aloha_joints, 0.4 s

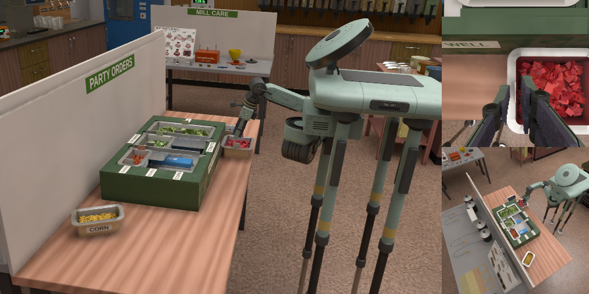R joints 117 91 -62 130 -76 93 16, 498 -271 131, 31 0 -95, -1 -100 -1, 14. Torso joints 568. Base. Camera 339 1488 829, 12 -91 -40, -99 -15 5
[2.035, 1.587, -1.086, 2.262, -1.321, 1.623, 0.285, 0.12, 0.568, 0.000, 0.000, 0.000]

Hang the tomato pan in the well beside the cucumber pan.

[2.069, 1.520, -1.193, 2.328, -1.434, 1.574, 0.281, 0.12, 0.568, 0.000, 0.000, 0.000]
